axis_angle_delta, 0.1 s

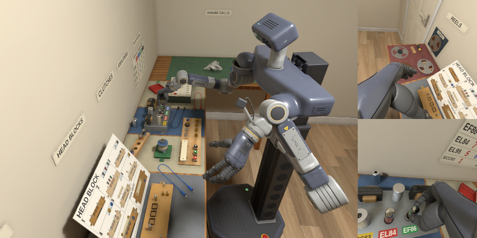R 514 -420 107, 18 22 -96, 77 -64 0, 6, tips 15 31 124, 16 60 125, 7 45 63, -10 43 56, -22 42 51. L 376 394 418, 67 -37 -65, -28 -93 23, 96, tips 15 12 123, 21 -106 124, 4 -106 125, -13 -107 122, -28 -104 102. Base. Camera 514 922 972, -7 -80 -59, -100 9 -1

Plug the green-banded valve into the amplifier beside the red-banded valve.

right position: 0.1 0.0 -0.3; rotation: 0.43 0.90 0.00 0.8; gripper: 0.0; thumb: 0.4 3.0 -1.2; index: 0.6 -2.9 -1.4; middle: 0.0 0.0 0.0; ring: 0.0 0.0 0.0; little: 0.1 -0.1 0.0
left position: 0.0 0.0 0.0
base: 0.0 0.0 0.0
